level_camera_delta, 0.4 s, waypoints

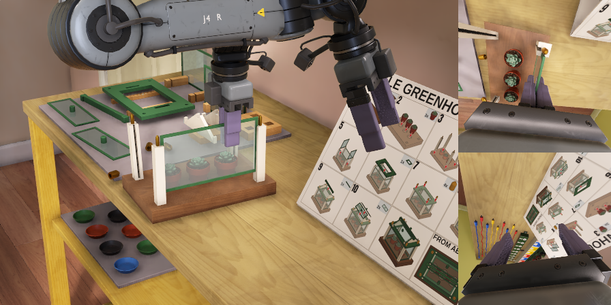R 228 427 1012, 35 92 -15, 39 0 92, 94. L 1 558 1279, 0 100 0, 45 0 -89, 7. Base. Camera 688, 0 42 91, 100 0 0

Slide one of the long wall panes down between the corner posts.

R500500500 L500519500500500500493
